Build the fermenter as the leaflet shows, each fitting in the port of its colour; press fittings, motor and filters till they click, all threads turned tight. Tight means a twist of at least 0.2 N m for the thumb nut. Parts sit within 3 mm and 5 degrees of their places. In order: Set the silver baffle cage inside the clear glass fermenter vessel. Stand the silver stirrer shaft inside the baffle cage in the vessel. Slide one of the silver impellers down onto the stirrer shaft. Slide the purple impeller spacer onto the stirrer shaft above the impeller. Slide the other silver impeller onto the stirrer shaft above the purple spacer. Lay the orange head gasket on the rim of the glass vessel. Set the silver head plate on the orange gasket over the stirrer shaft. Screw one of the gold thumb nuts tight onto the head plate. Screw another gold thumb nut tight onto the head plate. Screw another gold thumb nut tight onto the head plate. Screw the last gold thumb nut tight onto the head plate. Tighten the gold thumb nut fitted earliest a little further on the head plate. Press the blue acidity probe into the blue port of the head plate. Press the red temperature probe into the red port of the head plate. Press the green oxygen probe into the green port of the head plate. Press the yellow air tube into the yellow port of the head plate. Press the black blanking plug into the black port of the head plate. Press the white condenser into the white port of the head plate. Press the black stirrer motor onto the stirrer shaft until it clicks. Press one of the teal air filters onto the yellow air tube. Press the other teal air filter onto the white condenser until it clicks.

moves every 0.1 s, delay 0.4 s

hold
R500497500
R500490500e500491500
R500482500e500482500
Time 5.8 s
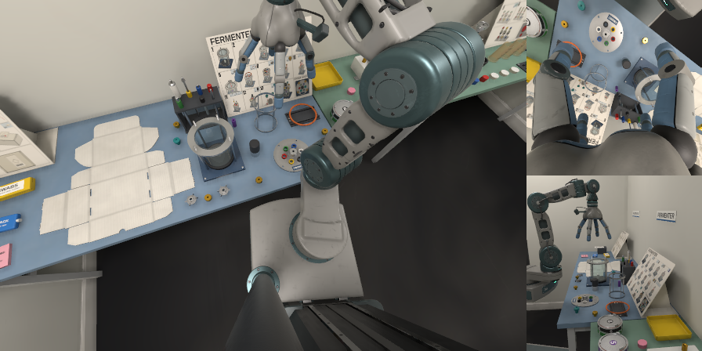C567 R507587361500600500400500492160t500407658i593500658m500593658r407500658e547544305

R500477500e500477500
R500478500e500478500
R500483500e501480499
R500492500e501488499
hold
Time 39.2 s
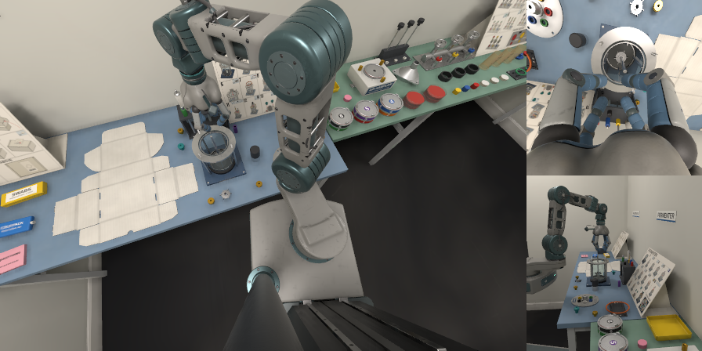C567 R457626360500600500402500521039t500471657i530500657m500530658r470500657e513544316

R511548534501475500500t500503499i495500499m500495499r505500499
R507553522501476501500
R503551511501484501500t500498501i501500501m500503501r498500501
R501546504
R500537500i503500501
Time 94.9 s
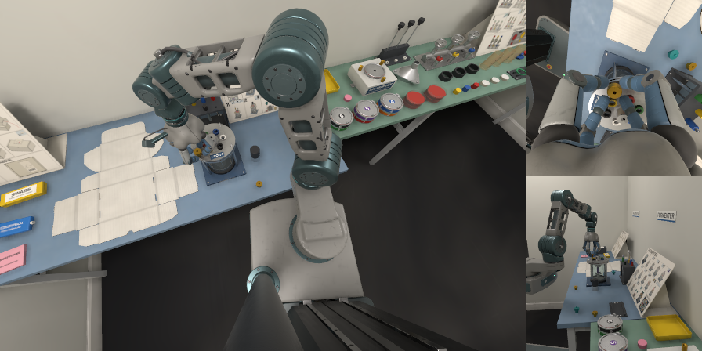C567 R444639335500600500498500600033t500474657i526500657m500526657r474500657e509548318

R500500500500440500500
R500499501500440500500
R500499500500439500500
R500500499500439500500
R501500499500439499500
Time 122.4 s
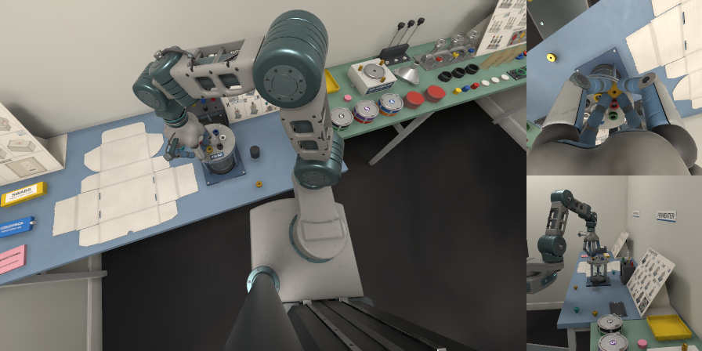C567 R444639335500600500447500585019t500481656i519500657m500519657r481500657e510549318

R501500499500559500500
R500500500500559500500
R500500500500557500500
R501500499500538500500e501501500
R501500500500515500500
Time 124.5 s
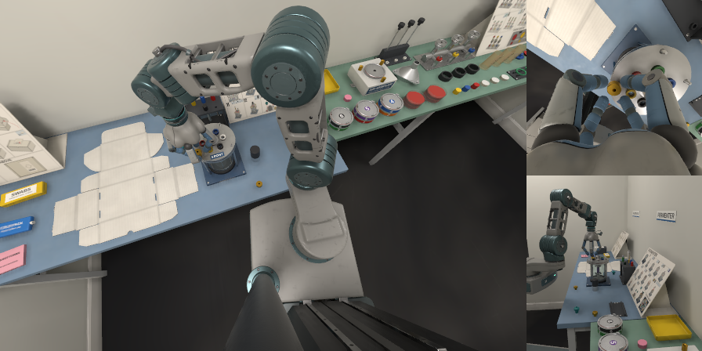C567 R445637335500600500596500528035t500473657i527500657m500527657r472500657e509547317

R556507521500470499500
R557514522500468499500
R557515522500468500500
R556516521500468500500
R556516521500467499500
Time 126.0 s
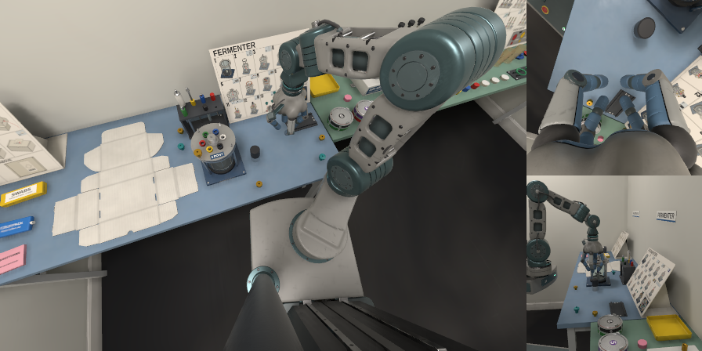C567 R522643366500600500481500598036t500473658i527500657m500527657r472500658e556543312

R552523520500468500500
R544527517501469500500e517512521
R532531512501471499500e514514521
R520531508501476499500
R508528504501483499500
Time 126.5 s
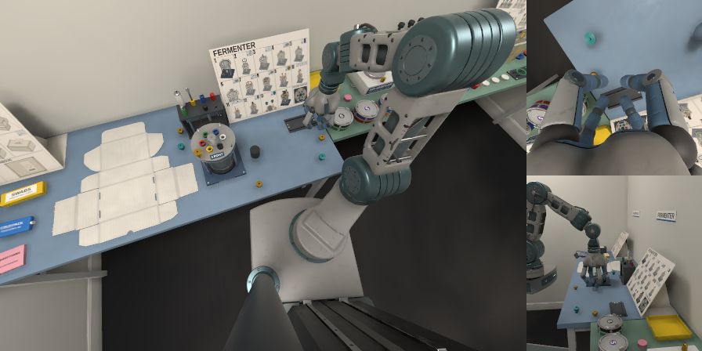C567 R552653377499600499429500571036t500473658i527500657m500527657r472500658e563546319

R501520501501490500500
R500510500
R500502500500499500500
hold
hold
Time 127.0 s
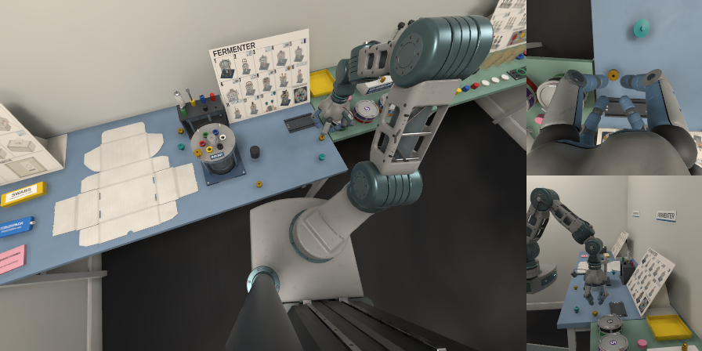C567 R564668382500600500407500535036t500473658i527500657m500527657r472500658e569553330

R502515498
R503529496
R503532496
R501525498
R500515499
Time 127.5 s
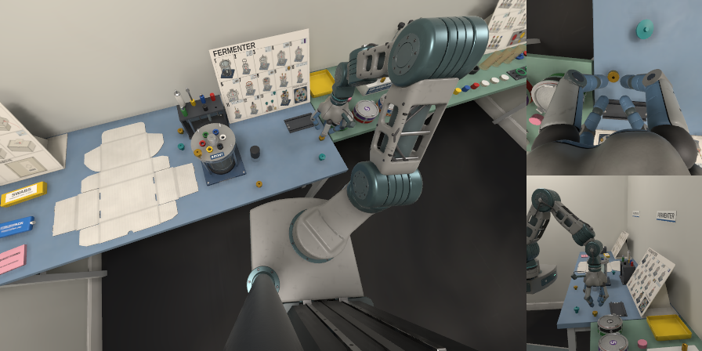C567 R564670382500600500406500534036t500473658i527500657m500527657r472500658e569554331

hold
hold
R500499500
hold
hold
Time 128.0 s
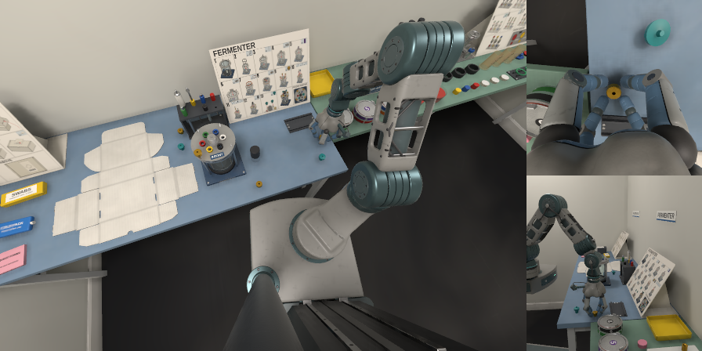C567 R565683381500600500406500534036t500473658i527500657m500527657r472500658e569559339

R500501500
hold
R500501501
hold
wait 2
Rt500512500i489500501m500489500r513500500
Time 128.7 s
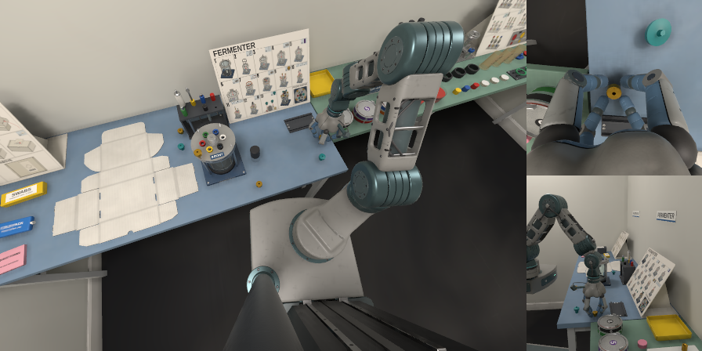C567 R565683381500600500406500534036t500473658i527500657m500527657r472500658e568559339

Rt500513500m500488500
Rt500512499i488500500m500488500r513500499
Rt500502499i498500499m500498499r503500499
Rt500507496i491500495m500491495r510500495
Rt500511493i484500490m500484490r517500490
Rt500514492i481500489m500480489r520500488
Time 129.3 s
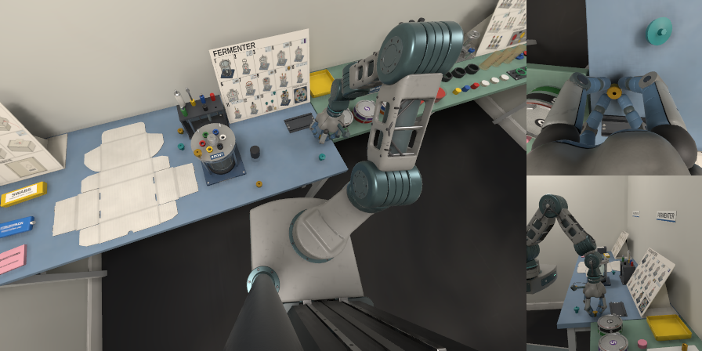C567 R565683381500600500406500534022t500480659i521500658m500521658r480500658e568559339

Rt500513493r519500489
R497492499m500481490
R491477498t500512494
R478467497500494500500
R461465495500485500500
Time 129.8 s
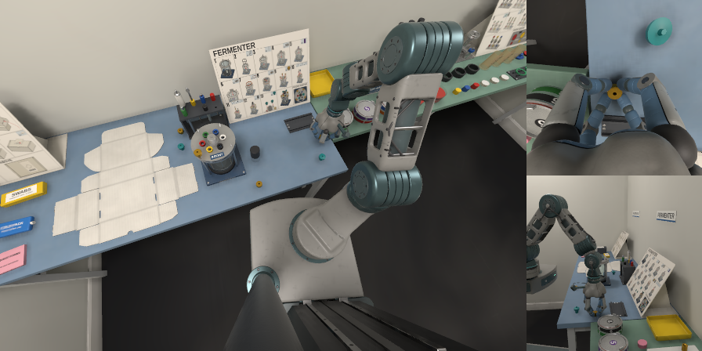C567 R565683381500600500406500534020t500482657i520500657m500520658r481500658e568559339

R449467494500475500500
R445469493500466500500
R444470493500461500500
R443471493499460500500
R443471493499460500500
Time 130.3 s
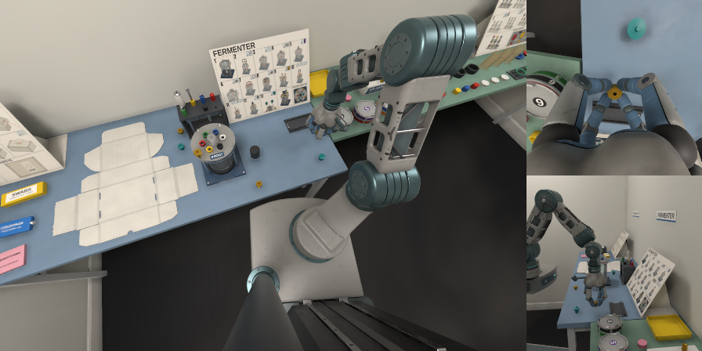C567 R556671380500600500403500524019t500482657i520500657m500520658r481500658e564553332

R443471493500460500500
R444471492500460500500
R443471493499460500500
R443471493499461500500
R443472493500461500500
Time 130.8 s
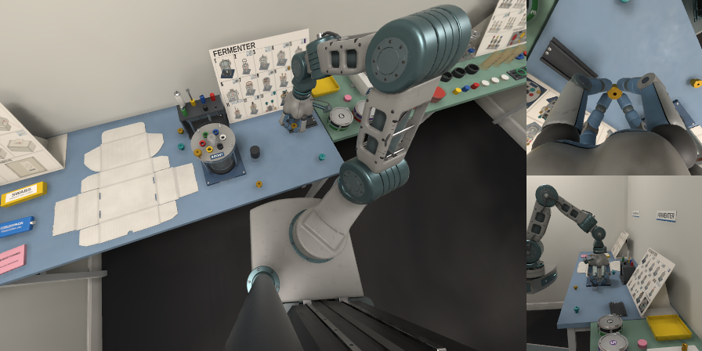C567 R527655376500600500409500458019t500482657i520500657m500520658r481500658e554548324

R444472492500460500500
R444471493500460500500
R444471493499460500500
R445472493499460501500
R449480494500462501500
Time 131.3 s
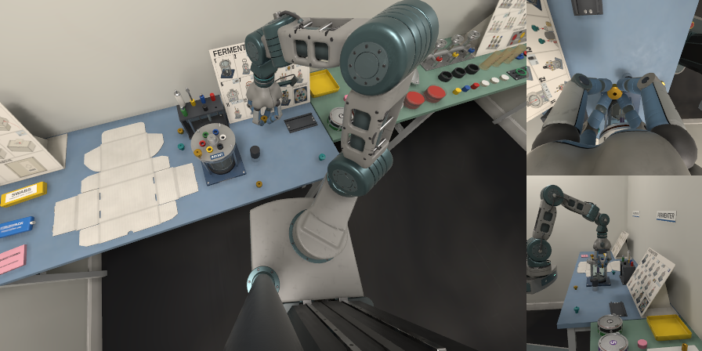C567 R497640371501600500461501408019t500482657i520500657m500520658r481500658e543547323

R455492494500465500500e469511508
R468505496500472500500
R485517498500480500500
R496517500500489501500
R500510500
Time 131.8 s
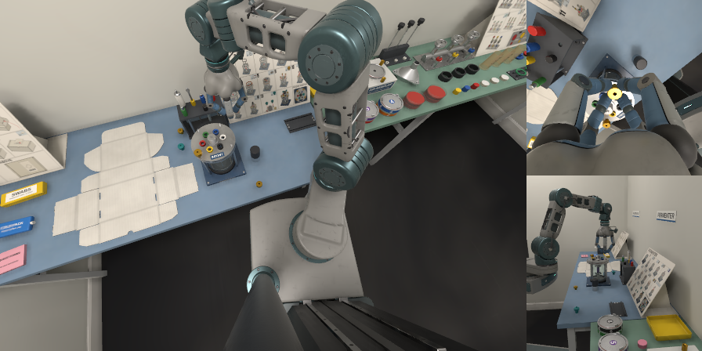C567 R468626367500600500532500405019t500482657i520500657m500520658r481500658e526549327

R500502500500499501500
hold
hold
R501501500
R501503500500499500500
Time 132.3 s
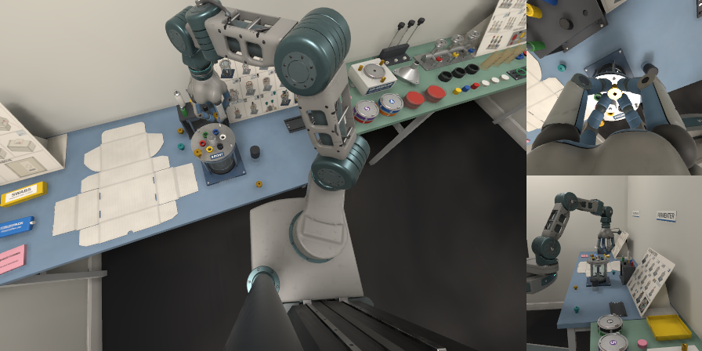C567 R459631366500600500561500421019t500482657i520500657m500520658r481500658e519553329

R501505500500498500500
R500506500500497500500
R500506500
R500506500500498500500
R500506500500497500500t500511495i482501491m500480489r519501490
